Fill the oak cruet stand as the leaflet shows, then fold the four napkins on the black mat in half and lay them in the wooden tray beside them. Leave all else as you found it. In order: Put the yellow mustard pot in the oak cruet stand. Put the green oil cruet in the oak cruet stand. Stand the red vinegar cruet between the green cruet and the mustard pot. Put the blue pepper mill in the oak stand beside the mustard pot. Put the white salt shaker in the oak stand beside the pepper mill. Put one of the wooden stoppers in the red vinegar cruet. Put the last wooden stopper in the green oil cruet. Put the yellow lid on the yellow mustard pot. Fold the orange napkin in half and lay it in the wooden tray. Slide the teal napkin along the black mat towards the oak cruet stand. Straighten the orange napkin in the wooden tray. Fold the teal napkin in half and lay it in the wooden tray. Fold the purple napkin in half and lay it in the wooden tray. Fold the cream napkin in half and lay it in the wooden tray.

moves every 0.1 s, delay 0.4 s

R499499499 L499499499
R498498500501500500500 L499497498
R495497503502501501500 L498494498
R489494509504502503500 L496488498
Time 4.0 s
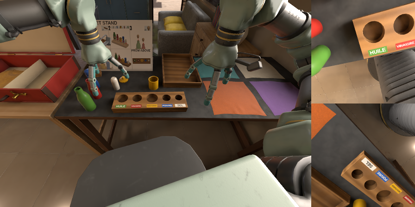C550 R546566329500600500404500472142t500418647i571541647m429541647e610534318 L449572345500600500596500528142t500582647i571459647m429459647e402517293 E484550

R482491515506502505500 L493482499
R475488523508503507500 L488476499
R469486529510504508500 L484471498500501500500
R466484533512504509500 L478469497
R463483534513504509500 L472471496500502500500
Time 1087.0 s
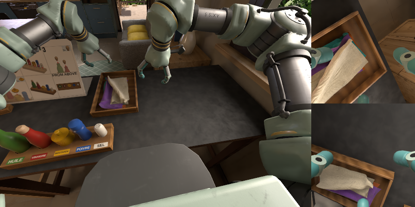C548 R497570360486594533480529407089t500448647i546526647m454526646e574523329 L424571396500588548480453586089t500553647i545474647m454474647e399535303 E490548

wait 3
L501500498t500495500i496502500m504502500
L502501497
L504504496499500501500i496502500m504502500
L506506495t500495500i496503500m504502500
L508508495498500501500t500495500i496503500m504502500
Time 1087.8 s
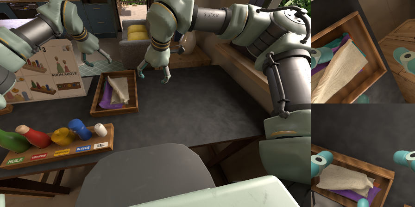C548 R497570360486594532480529407089t500448647i546526647m454526646e574523330 L424571396500588548480453586088t500552647i545474647m455474647e399535303 E490548

L508509495498500501500t500495500i496503500m504502500
L508510495498500501500t500495500i496502500m504502500
L508510494498500501500t500495500i495502500m505502500
L508510494498500501500t500495500i495502500m504503500
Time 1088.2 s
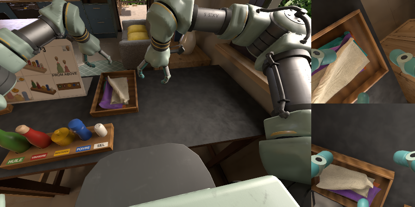C548 R497570360486594532480529407089t500448647i546526647m454526646e574523330 L426573395500588547480454586076t500546647i540477647m459477647e399536303 E490548

L508509494498500501500t500494500i495503500m505503500
L508509495498500501500t500494500i495503500m505503500
L509509495t500494500i495503500m505503500
L509510495498500501500t500494500i495503500m505503500
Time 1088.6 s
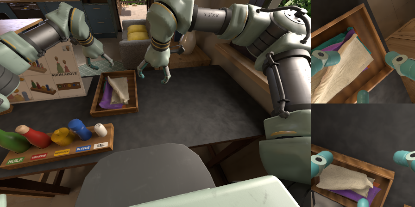C548 R497570360486594532480529407089t500448647i546526647m454526646e574523330 L428577393499589545481456588065t500540647i535479647m464479647e400537304 E490548

L509510494t500494500i495503500m505503500
L508510494498500502500t500494500i495503500m505503500
L508510494t500494500i495503500m505503500
L508509495498501501500t500494500i495503500m505503500
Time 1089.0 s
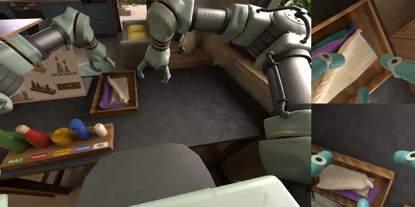C548 R497570360486594532480529407089t500448647i546526647m454526646e574523330 L431580392498590543481457588052t500532647i530483647m470483647e400538304 E490548

L508509495498501501500t500494500i495503500m505503500
L508509495498500501500t500494500i495503500m505503500
L508509495498500501500t500494500i495503500m505503500
L508509495498500501500t500494500i495503500m505503500
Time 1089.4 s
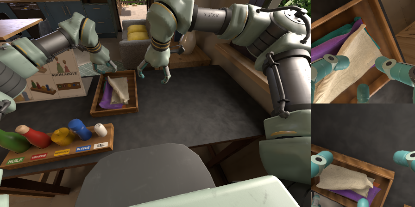C548 R497570360486594532480529407089t500448647i546526647m454526646e574523330 L433584391497591541482459589038t500525647i524486647m475486647e401539305 E490548

L508509494498500501500t500494500i495503500m505503500
L508510494t500494500i495503500m505503500
L508509494499500501500t500494500i495503500m505503500
L507509495499500501500t500494500i495503500m505503500
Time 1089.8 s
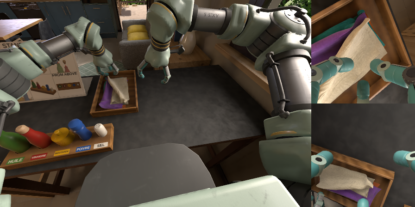C548 R497570360486594532480529407089t500448647i546526647m454526646e574523330 L436588389496592539483461590025t500518647i518489647m481489647e402540306 E490548

L505508495498500501500t500494500i495503500m505503500
L504507495t500494499i495503499m505503499
L503506495499500501500i495503499m506503499
L503506495499500501500t500497500i495503500m505503500
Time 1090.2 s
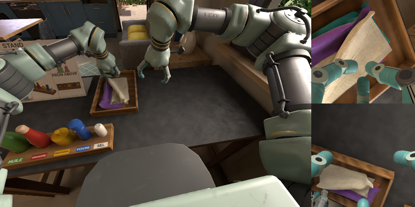C548 R497570360486594532480529407089t500448647i546526647m454526646e574523330 L438591388495592538483462591011t500510647i513492647m486492647e403542306 E490548

L503506495i495503500m505503500
L503506495499500501500m505503500
L503506495t500495497i494504496m506504496
L503506495499500501500i494503497m506503497
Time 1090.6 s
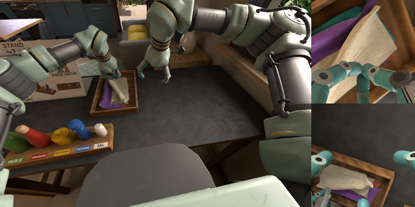C548 R497570360486594532480529407089t500448647i546526647m454526646e574523330 L439594387494593536484463592001t500506647i508495647m491495647e404543307 E490548

L502506495t500495498
L502507495499500501500t500495497i494504496m506504496
L502507495
L502507495499500501500t500495497i494504496m506504496
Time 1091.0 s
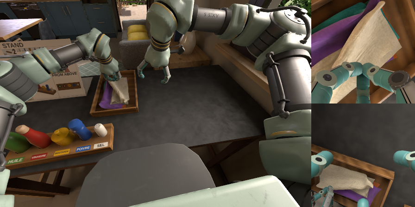C548 R497570360486594532480529407089t500448647i546526647m454526646e574523330 L440596386493593535484464592000t500506647i507496648m493496648e404544307 E490548

L501506496
L498506497
L496505498m506503497
L494505498
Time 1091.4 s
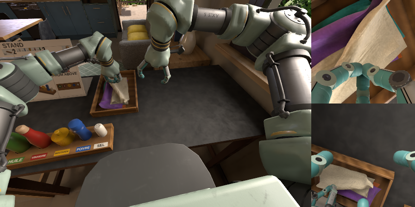C548 R497570360486594532480529407089t500448647i546526647m454526646e574523330 L441599384492594534484465592000t500506647i507496647m493496647e404545307 E490548

L494505498t500496498i494503497
L494506498
L495506498
L495506498t500491496i491506494m509505494
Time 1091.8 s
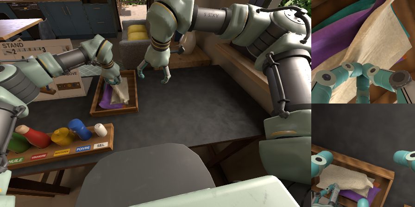C548 R497570360486594532480529407089t500448647i546526647m454526646e574523330 L440601384492594534485465592000t500506647i507496647m493496647e403546307 E490548

L495506498t500488494i487508492m513507492
L494506498m513508492
L494506498
L494506498
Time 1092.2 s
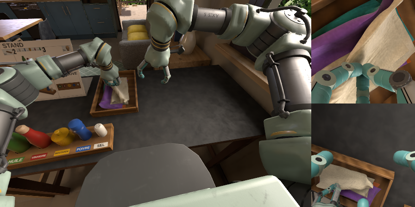C548 R497570360486594532480529407089t500448647i546526647m454526646e574523330 L438603384492594534485465592000t500506647i507495647m493495647e402548306 E490548

L495506499
L495505499
L496504499
hold
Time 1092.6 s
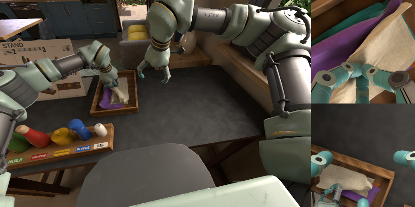C548 R497570360486594532480529407089t500448647i546526647m454526646e574523330 L436606383492594534485465592000t500505647i506495647m494495647e401549305 E490548

hold
L500497499
L500495499
L499492499
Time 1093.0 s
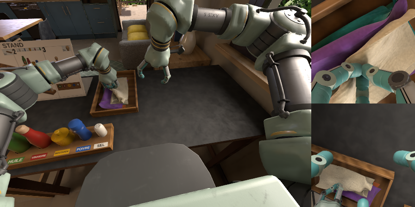C548 R497570360486594532480529407089t500448647i546526647m454526646e574523330 L435608383492594534485465593000t500505647i506495647m494495647e400550305 E490548

L499489500501500499500
L499487500
L499486501
L499486501501500500500
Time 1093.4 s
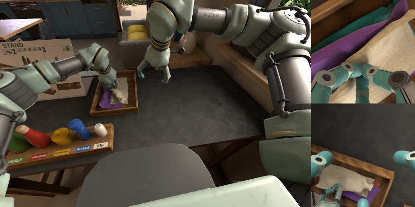C548 R497570360486594532480529407089t500448647i546526647m454526646e574523330 L435607383492594534485465593000t500505647i506495647m494495647e400550305 E490548

L499486501
L499486500502500500500
L499486500t500493497i491507495m509506495
L498486500t500496498i495504497m505504497
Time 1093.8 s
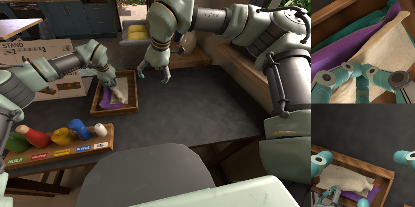C548 R497570360486594532480529407089t500448647i546526647m454526646e574523330 L434603384492593535484464592000t500505647i506495647m494495647e399548305 E490548

L499487501501500500500t500496498
L499489500m505503497
L500492500t500496497
Li495503497
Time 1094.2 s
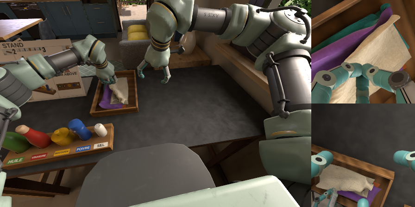C548 R497570360486594532480529407089t500448647i546526647m454526646e574523330 L434599385492593536484463592000t500505647i507495647m493495647e399546304 E490548

L500497499
Lt500496498
hold
hold
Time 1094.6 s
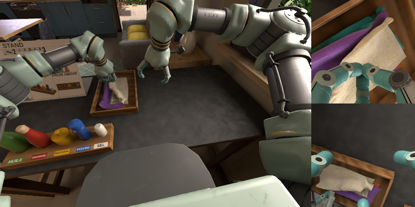C548 R497570360486594532480529407089t500448647i546526647m454526646e574523330 L433596385492593537484463591000t500506647i507495647m493495647e399544304 E490548

L501498497500500499500
L502499495
L503499492499500499500
L504500489497500499500t500496498
L506499487496500499500
L506499485496500499500
L507499484496500499500
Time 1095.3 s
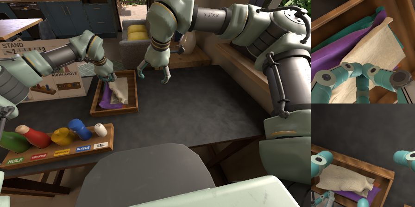C548 R497570360486594532480529407089t500448647i546526647m454526646e574523330 L434596384493593537484463591000t500506647i507495647m493495647e398544304 E490548

L507499484496500499500
L507499484496500499500m505502497
L507500485496500499500i495502497
L506500485496500499500
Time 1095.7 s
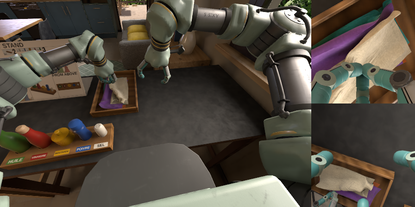C548 R497570360486594532480529407089t500448647i546526647m454526646e574523330 L436597380494594533484467593000t500506647i507495647m493495647e398544303 E490548

L506500485496500499500
L506499484496500499500t500497498
L507499484496500499500
L507499484496500499500
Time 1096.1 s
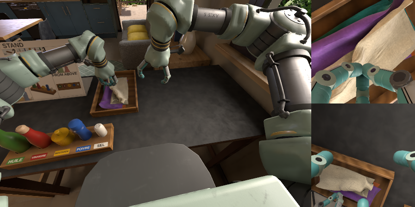C548 R497570360486594532480529407089t500448647i546526647m454526646e574523330 L438597376495596529483471594000t500506647i507495647m493495647e397543303 E490548

L507500485496500499500
L506502488497500499500e502506502
L505504491
L504506493
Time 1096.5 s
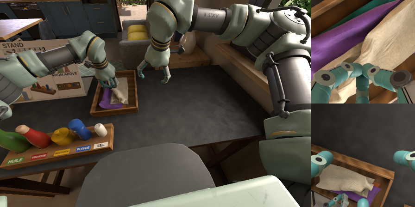C548 R497570360486594532480529407089t500448647i546526647m454526646e574523330 L440597371496597525483475595000t500506646i507495647m493495647e396542302 E490548

L503507496
L503508497
L503509498
L503509498
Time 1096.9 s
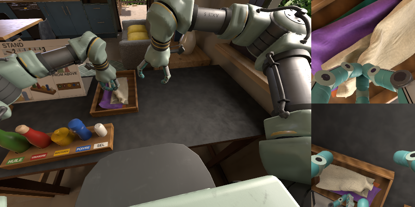C548 R497570360486594532480529407089t500448647i546526647m454526646e574523330 L442598367497598521483478596000t500506646i507495647m493495647e396544302 E490548

L503508498
L504507498
L504506498
L504506498t500493497i493504496m506504496
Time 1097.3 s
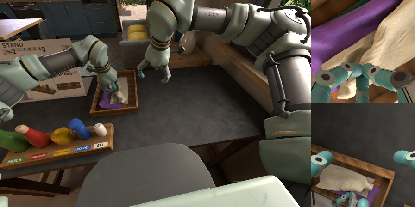C548 R497570360486594533480529407089t500448647i546526647m454526646e574522330 L443601367497598521483478596000t500506646i507495647m493495647e396546303 E490548

L504506498t500490496i489506494m511506494
L504506498t500489495i488508493m512507493
L504506498t500489495m512508493
L504506498
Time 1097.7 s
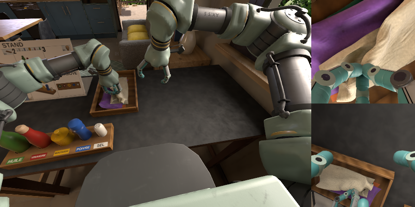C548 R497570360486594532480529407089t500448647i546526647m454526646e574522330 L444604366497598521483479596000t500506646i507495647m493495647e396547303 E490548

L504506498
L504504498i487509492m512509492
L503503499
hold
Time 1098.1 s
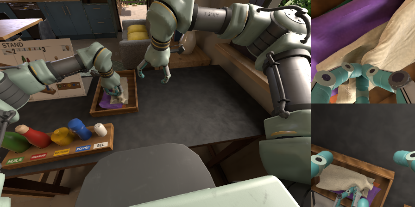C548 R497570360486594532480529407089t500448647i546526647m454526646e574523330 L445606366497598521483478596000t500505647i506495647m494495647e397549303 E490548

Lt500489494
L500497499
L500493499
L499489500
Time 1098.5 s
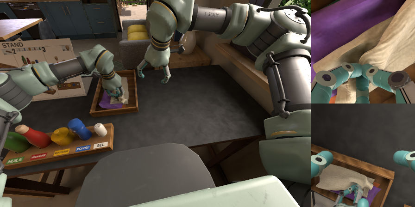C548 R497570360486594532480529407089t500448647i546526647m454526646e574523330 L446608366497598521483478596000t500505647i506495647m494495647e398550304 E490548

L499487500
L499485501
L499484501501500500500
L499484501
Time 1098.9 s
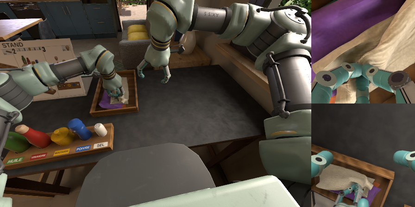C548 R497570360486594532480529407089t500448647i546526647m454526646e574523330 L446607366497598521483478596000t500505647i506495647m494495647e398549304 E490548

L499485501
L498485502501500500500
L498486504501500501500
L496489508502500501500t500490494
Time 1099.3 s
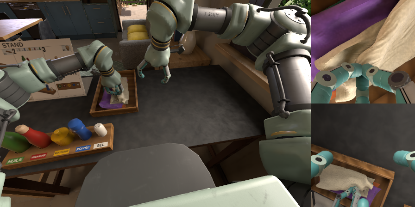C548 R497570360486594532480529407089t500448647i546526647m454526646e574522330 L446603367497598522483478596000t500505647i506495647m494495647e398546304 E490548

L494492512503500502500
L492495515504500502500t500493497i491507495m509507495
L491496517504500503500t500496498i495504497m505504497
L491497518504500503500t500496498
